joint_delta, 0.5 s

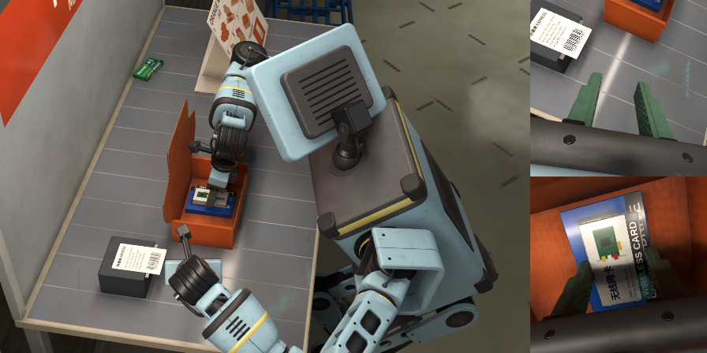R joints 137 40 -95 125 86 -89 98, 458 -152 839, 21 -5 -98, -22 -98 1, 56. L joints 131 61 -69 99 129 -82 -45, 509 223 1013, 1 -71 -70, -100 -1 -1, 36. Torso joints 267. Base. Camera 494 1158 2213, -9 -70 -70, -100 7 6

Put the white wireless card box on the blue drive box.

R499502499503497501501516 B500500500
